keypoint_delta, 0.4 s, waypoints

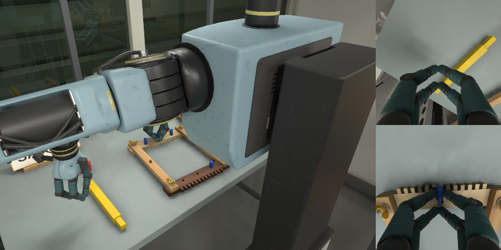R -123 608 950, 0 100 0, 85 0 53, 9, tips 19 -10 131, 19 15 131, -19 6 130, -19 -6 130. L -292 534 546, 0 100 1, 17 -1 98, 0, tips 19 6 131, 19 -7 131, -19 -7 130, -19 6 130. Base. Camera 641, 0 50 86, 100 -1 0

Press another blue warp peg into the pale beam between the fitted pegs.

R497453494507501505493501493t500505498i500491497m500494497r500506497 L500500500t500498499i500504499m500503499r500497499 B500500500
